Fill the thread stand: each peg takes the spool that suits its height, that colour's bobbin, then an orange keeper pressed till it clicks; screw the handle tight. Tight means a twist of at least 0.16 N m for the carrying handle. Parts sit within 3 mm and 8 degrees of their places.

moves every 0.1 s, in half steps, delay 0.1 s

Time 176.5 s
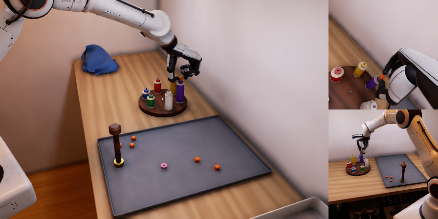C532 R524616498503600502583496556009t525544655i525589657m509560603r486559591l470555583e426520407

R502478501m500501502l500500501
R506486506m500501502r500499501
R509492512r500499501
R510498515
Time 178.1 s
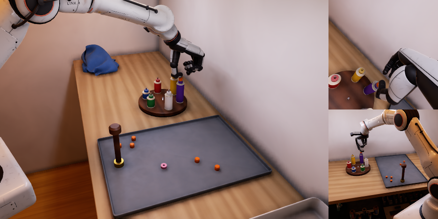C532 R527614501502600502583497556009t524545655i525589657m509561605r486557593l470555585e428524409

hold
hold
R499496497t500500499
hold
R499486497t500498498i500501499
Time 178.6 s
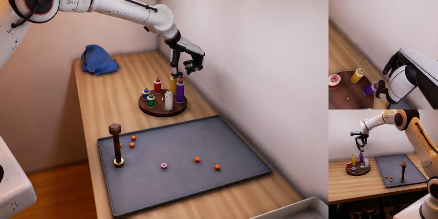C532 R527613501503600502583496556009t525545656i525589657m509561605r486557593l470555585e428523409

R499470497t500498499
R499456497i500501500
R499454497
R500466500
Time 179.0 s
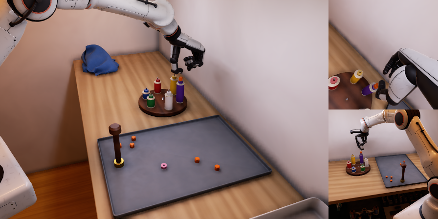C532 R527608501503600502583496556011t524544655i525590656m509562606r486557594l470555585e427522408

R498486499
hold
R499498497
hold
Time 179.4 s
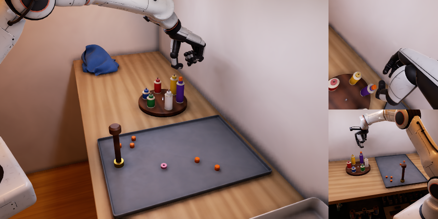C532 R527604501503600502583496556011t524544655i525590657m509562606r486557594l470555585e426521408

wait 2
Rt500495507i499507509m499500507
Rt500479518i498525519m498506531
Rt500460522i501544520m497539561
Rt498453514i509546510m498569561
Rt498463503i509531501m500580538
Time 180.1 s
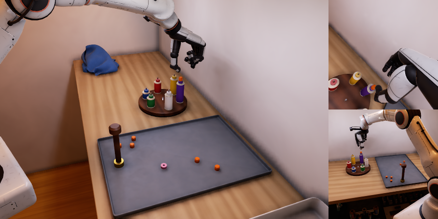C532 R527604501503600502583496556048t525523673i523617676m507568640r486557594l470555585e426521408

Rt498481498i507510500m503546512
Rt499491498i503505499m503524501
Rt499496499
Ri501503499
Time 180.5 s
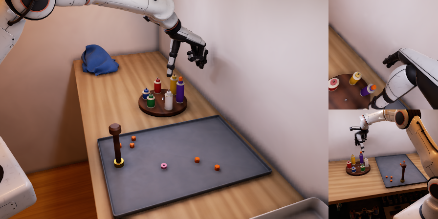C532 R527604501503600502583496556136t522486676i533646678m509643678r486557594l470555585e426521408

hold
R500498496t500503501i500497501m500497500
R499496486t500509501i500491501m500491500
R500494475t500511501i500489501m500488500
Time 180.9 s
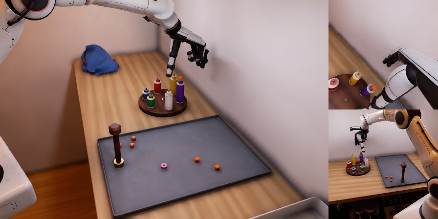C532 R527604501503600502583496556136t522486676i534647678m509647678r486557594l470555585e426521408

R501498462t500511500i500489500m500488500
R503502451t500512500i500490500m500488500
R503506446t500513500i500489500m500488500
R504506449499500502500t500514500i500489500m500488500
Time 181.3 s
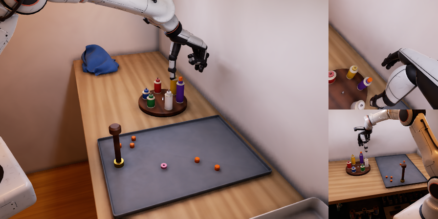C532 R528604492503600502583496556109t522501677i533632678m509631678r486557594l470555585e425517403

R504508449t500513500i500490500m500488500
R502510448t500512500i500489500m500488500
R502508448t500510500i500489500m500488500
R501510450499500502500t500510500i500489500m500488500
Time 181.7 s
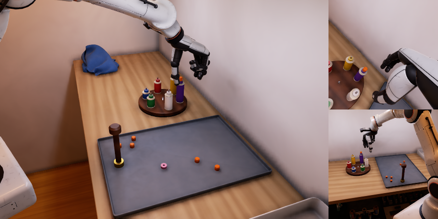C532 R529606481503600502583497556078t522517677i533618678m509616678r486557594l470555585e424513398

R503510451t500509500i500488500m500488500
R503510451t500509500i500488500m500488500
R503510451t500509500i500487500m500488500
R501510450499500502500t500509500i500487500m500488500
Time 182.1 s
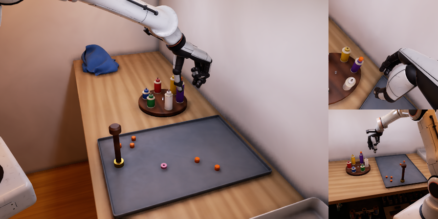C532 R529609471502600502583497556052t522528677i533603678m509601678r486557594l470555585e423510393

R501510450t500509500i500487500m500488500
R504510449t500510500i500494500m500495500
R503512451t500510500i500494500m500495500
R504512449499500502500t500501499i500497499m500498499
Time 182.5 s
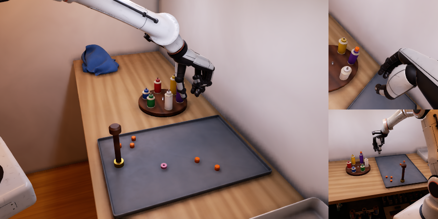C532 R530612460502600502583498556028t522540677i533590678m509589678r486557594l470555585e422508389

R503510451t500503499i500494499m500495499r500500497l501501497
R501510450t499503500i500499500m500499500r500500501l501500500
R501512450t500502500i500499500r500500501
R503512451497500501500t500505499i500498499m500498499r500500499l500500499
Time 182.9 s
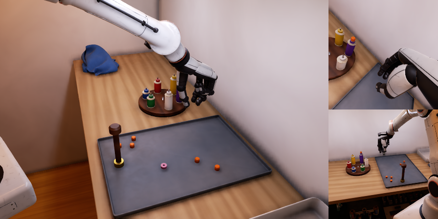C532 R530614450501600501582498557020t521544676i534586678m509585678r486557593l470556584e421507385

R501512450t500502500i500501500m500501500r500500501l500500501
R502512453499500502500t500502500i500499500m500499500r499500500l500500499
R503512451t500504500i500499500m500499500r500501497l500500498
R503514451t500499500i500501500m500501500r500500501l500500501
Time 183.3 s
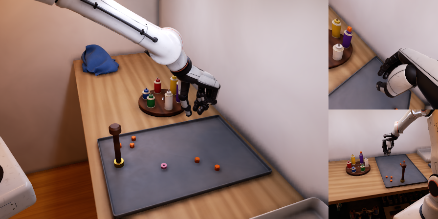C532 R531617439500600501582499557017t522547676i534585678m509585678r486557593l470556584e421506381

R501514450t500499501r500500501
R500516452
R502514453
R502516453499500502500
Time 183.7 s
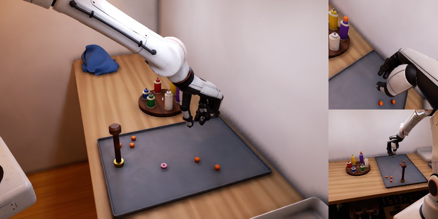C532 R532621429500600501582499557019t521546677i534586678m509586677r486557594l470555585e422505378

R502516453
R502518453
R501520454
R500522456
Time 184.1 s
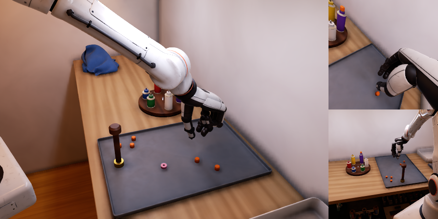C532 R532625418500600500582500557019t521546677i534586678m509586677r486557594l470555585e423506375

R501526457
R500528463
R499532469
R499530481
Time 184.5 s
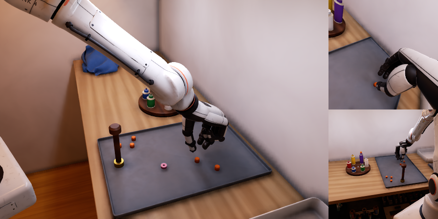C532 R533631410499600500582500557019t521546677i534586678m509586677r486557594l470555585e426507372

R499524490497500501500
R498514499
hold
hold
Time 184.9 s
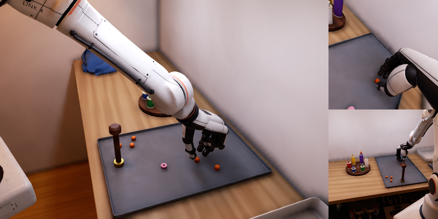C532 R533636408499600499582501557019t521546677i534586678m509586677r486557594l470555585e428509372

R498500499
R498510499
R498522499
R498528499
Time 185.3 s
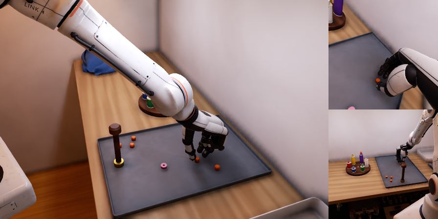C532 R533638408499600499582501557019t521546677i534586678m509586677r486557594l470555585e429509372

R498526499
R498514499
R498502499
hold
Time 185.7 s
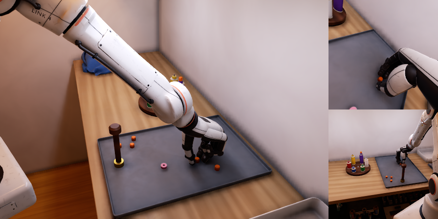C532 R533642408499600499582501557019t522546677i534586678m509586677r486557594l470555585e432511372

hold
Rt500506500i500496501m500496501
hold
Rt500506500i500495500m500495500
Rt500506499i500493499m500494499
Rt500501499i500497499m500494499
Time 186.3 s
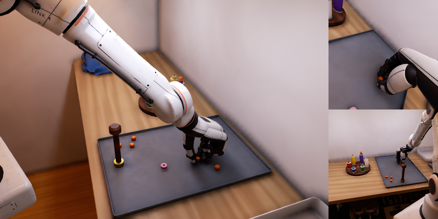C532 R533642408499600499582501557010t522552677i534583679m509582678r486557594l470555585e432511372

Rm500495500
Rt500502499i499498499m500501500
Rt501508498i499495499m500500499r500500499l501500498
Rt501514496i499493498m500497498r500500496l501500496
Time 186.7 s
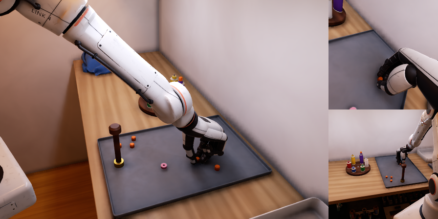C532 R533642408499600499582501557007t521551677i534581678m509578678r486557594l470555585e432511372

Rt502517495i498491497m499494497
Rt502515495r500500496l501501496
Rt502514496i498491497m499494497r500500496l501501496
Rr500500496
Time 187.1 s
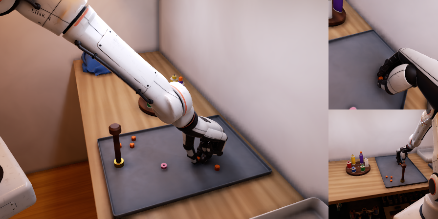C532 R533642408499600499582501557004t521554676i534581678m508578677r486557590l470556581e432511372

Ri498490497m500496498r500501496l500501497
Rr500501496l500501497
R495488502
R494466503m500497499r500501496l500501497
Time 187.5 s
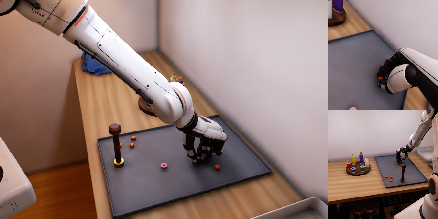C532 R533642408499600499582501557003t520555676i534581679m508576676r486558585l470557576e432511372

R487448523
R472444553500498500500
R459452576r499502498l500501498
R454460584500496500500
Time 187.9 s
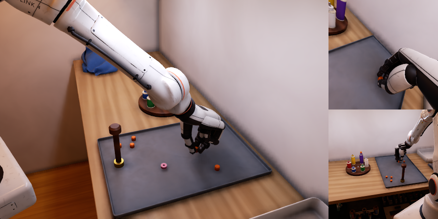C532 R530633414499600500582501557003t520555676i534581679m508577677r486558581l469558574e425507374

R455466587
R454470589500496500500
R454476589500494500500
R452476592502494501500
